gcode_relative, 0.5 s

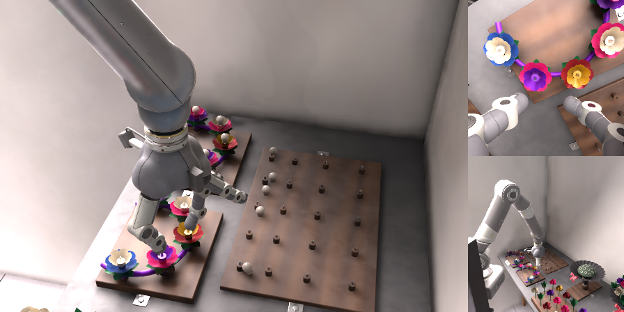R 394 -250 917, 0 0 -100, 97 25 0, 45, tips 0 -35 176, 30 125 157, 0 33 178, -30 122 159. Base. Camera 125 -850 1565, 43 67 -61, 84 -54 0

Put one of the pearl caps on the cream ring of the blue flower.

G91 G1 X0.0 Y0.0 Z0.0 A0.0 B0.0 C0.0 S87.4
M100 (thumb) 0.0 -27.4 6.1
M100 (index) 0.0 0.2 -0.9
M100 (middle) 0.0 26.9 5.1
M100 (ring) 0.0 1.0 -1.0
